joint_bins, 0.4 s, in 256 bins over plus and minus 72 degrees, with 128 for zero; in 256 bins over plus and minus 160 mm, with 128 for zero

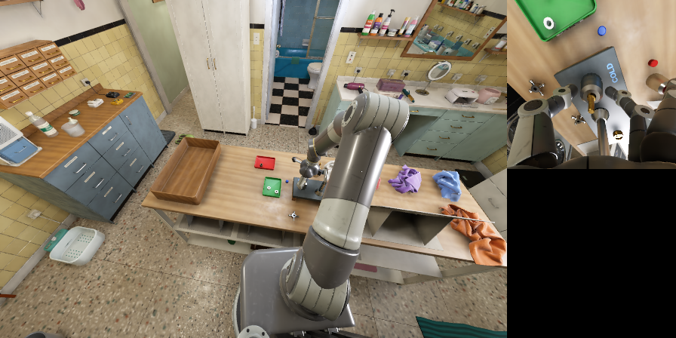R joints 28 43 11 105 -23 38 24, 564 -177 113, 0 0 -100, 74 -68 0, 49, tips 0 -37 176, 30 125 156, 0 35 178, -30 125 157. Torso joints 920. Base. Camera 17 152 924, 63 -4 -77, -7 -100 0

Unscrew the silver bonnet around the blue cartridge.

129 128 129 128 127 128 126 61 128 134 128 128 128 128 128 122 128 128 128 128 128 128 128 128
